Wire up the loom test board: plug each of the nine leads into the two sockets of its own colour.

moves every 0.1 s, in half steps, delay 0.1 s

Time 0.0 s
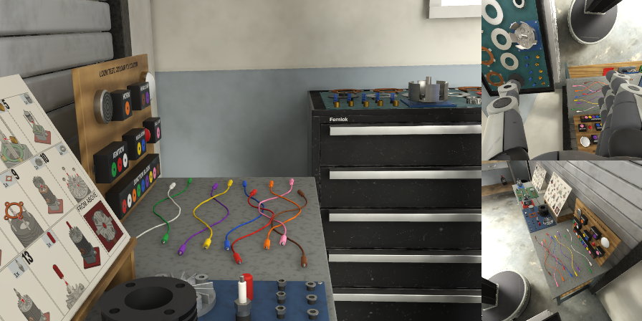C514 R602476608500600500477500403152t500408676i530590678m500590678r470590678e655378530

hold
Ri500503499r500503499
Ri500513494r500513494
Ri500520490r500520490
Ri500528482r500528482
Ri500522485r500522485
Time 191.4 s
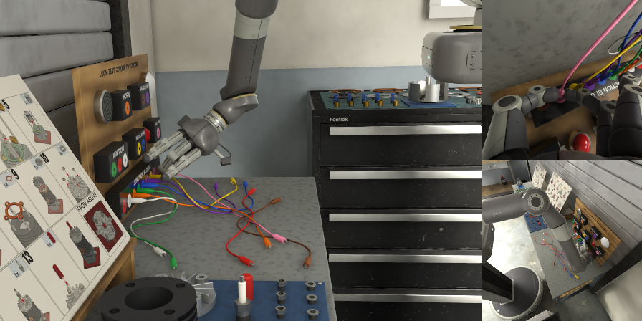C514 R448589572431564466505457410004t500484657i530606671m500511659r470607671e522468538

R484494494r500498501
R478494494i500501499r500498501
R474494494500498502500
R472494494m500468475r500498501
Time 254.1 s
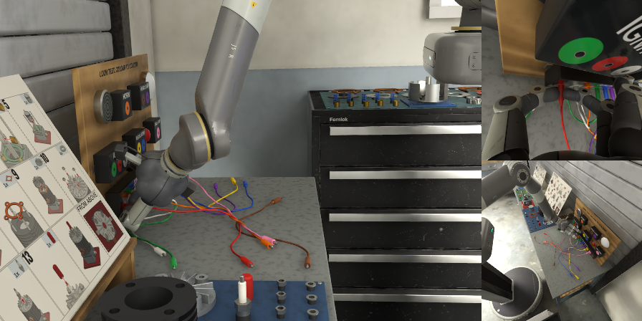C514 R441588511440562551518449584004t500485657i530598675m500512659r470600674e524457489

R484492506i500498501
R494494504
R500494504i500498501r500497501
R502494504
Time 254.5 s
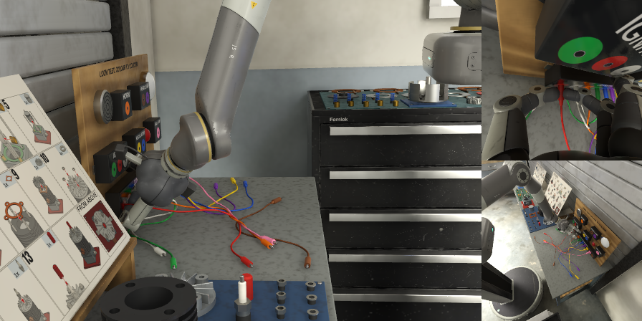C514 R441588511439561550518449584004t500484657i530596676m500511659r470597676e524457489

R502494504
hold
R502496504
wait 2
R496496504
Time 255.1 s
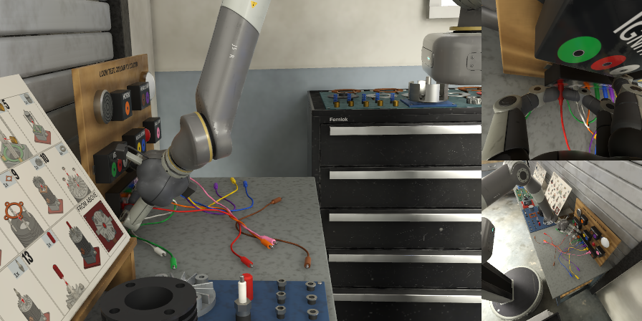C514 R441588511439561551518449584004t500484658i530594676m500511660r470595676e524457488

R492496504
R488496506
R484496506
hold
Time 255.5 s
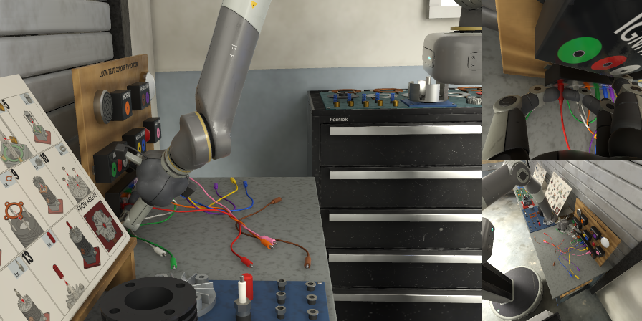C514 R441588511439561551518449584004t500484658i530595676m500511659r470595676e524457489

Rt500518489m500474482
R492494504t500506497m500490495
R500494504t500499500m500500501
R500496504t500498500m500502500
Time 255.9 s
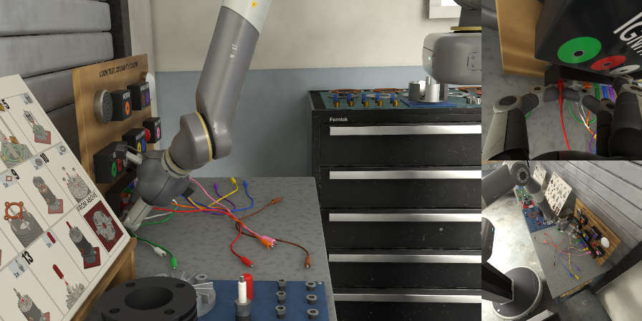C514 R441588511439561551518449584005t500483658i530594676m500511660r470595676e525457488

Rt500497500m500503500
Rt500496499m500504499
R502498500i500515492m500505500r500514492
R508494494t500497500i500517491r500520489
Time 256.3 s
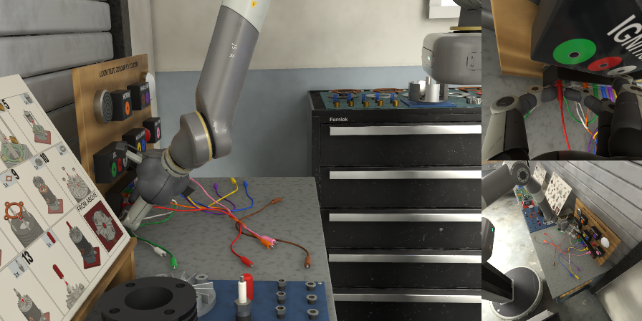C514 R441588511439561551519449584013t500479658i530597675m500515660r470596675e524456489

R512486490t500499500i500517490r500522487
R522474484t500501500i500516489r500517488
R534466482502498498500t500498500i500514490m500504500r500511491e514460496
R546468483504488494500t500490501i500511492m500512500r500507494
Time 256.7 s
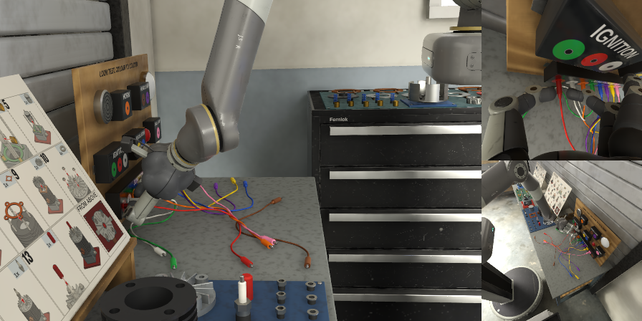C514 R446582508439561551518448584016t500479657i530619662m500518660r470620661e527450487

R552476487508476490500i500506495r500505496
R552482493516458482500
R546488497524440476500
R542492499528432476500t500498500
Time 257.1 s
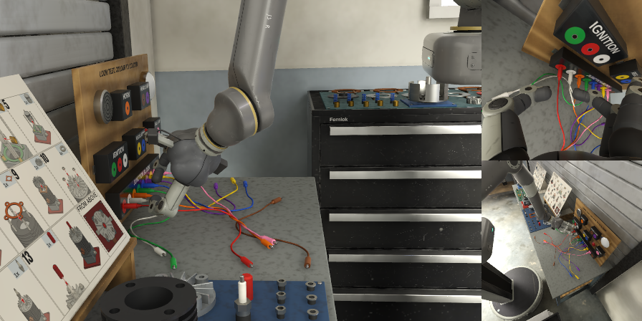C514 R457578505433564538485438577037t500469658i530623658m500529660r470625657e531440489

R540492501530428478500i500502498
R536492498530428480500e507468542
R534494498532428484500e505472544
R530494498532428486500
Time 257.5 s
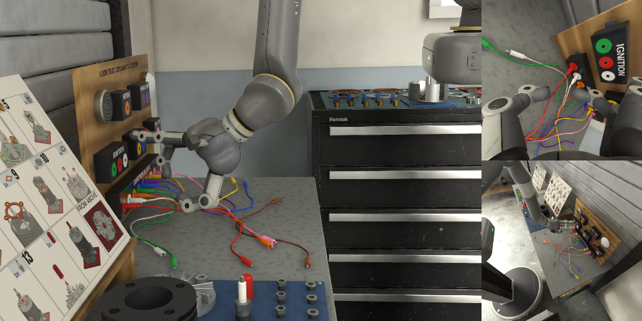C514 R466577504428568515441429539038t500468658i530623659m500530660r470625657e533433497

R528494496532426490500
R526494494532424494500
R524496490534426496500
R518498486532426498500
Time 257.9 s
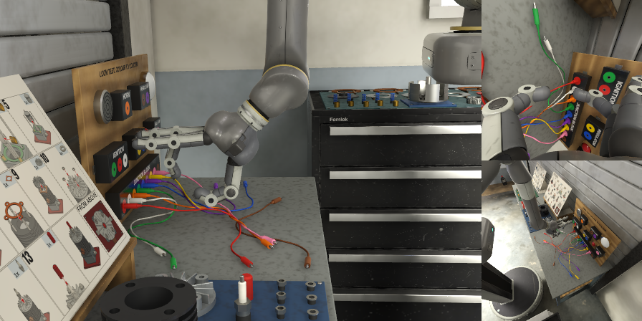C514 R472575502430571492431430482038t500468658i530623659m500530660r470625657e534429502

R514500482526426500500
R506502484516434498500
R498502486508442496500
R494502486504446496500
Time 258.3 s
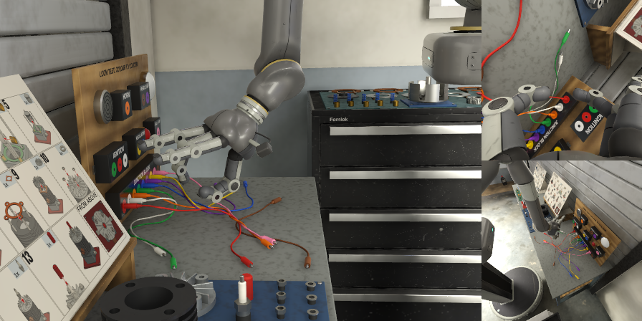C514 R474576498440574469451436440038t500468658i530623659m500530660r470625657e534428509

R490504486502446498500e490512532
R486506484500444498500e484524504
R484508482502438502500e480532498
R482508480504432506500e478538504
